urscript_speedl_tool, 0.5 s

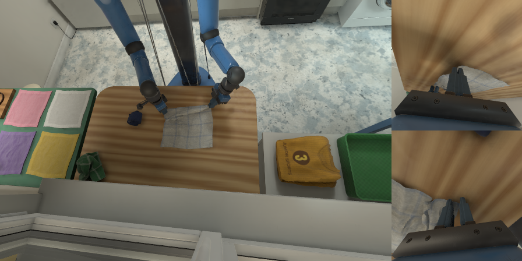R -289 877 423, 0 100 0, -58 0 81, 18. L -16 850 427, -50 85 -18, 33 0 -94, 2. Base. Camera 1028, -11 94 32, 99 12 0

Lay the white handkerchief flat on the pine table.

speedl(in_tool([0.000, -0.001, 0.000, 0.00, -0.02, 0.00]), a=5) # right
rq_move(223) # right
speedl(in_tool([0.000, 0.000, 0.000, 0.00, 0.00, 0.00]), a=5) # left
rq_move(241) # left
set_base([0.000, 0.000, 0.000])
